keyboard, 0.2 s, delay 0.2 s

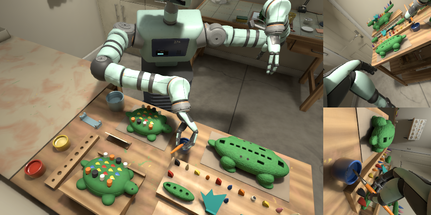R 77 547 316, -40 64 -65, 85 0 -52, 8, tips 13 27 105, 20 47 105, 5 48 105. L 426 425 626, 0 100 0, -7 0 100, 81, tips 13 10 103, 18 -89 104, 3 -90 105. Base. Camera 632, 1 74 67, 100 -2 0

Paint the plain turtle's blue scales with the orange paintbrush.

R> x8
